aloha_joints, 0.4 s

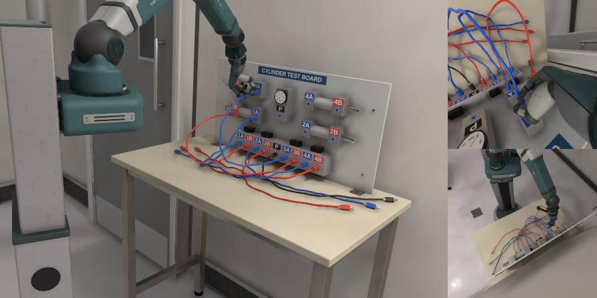R joints -31 49 78 28 -103, 663 325 1110, 71 -25 -66, -32 72 -62, 0, tips 18 36 107, 19 50 108, 6 45 63. Torso joints 824. Base. Camera -115 -1030 1396, 42 85 -31, 90 -43 5
[-0.547, 0.850, 1.353, 0.484, -1.802, 0.00, 0.018, 0.036, 0.107, 0.019, 0.050, 0.108, 0.006, 0.045, 0.063, 0.824, 0.000, 0.000, 0.000]

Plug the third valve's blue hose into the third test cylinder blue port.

[-0.547, 0.851, 1.356, 0.483, -1.803, 0.17, 0.018, 0.023, 0.106, 0.017, 0.070, 0.107, 0.006, 0.044, 0.070, 0.824, 0.000, 0.000, 0.000]
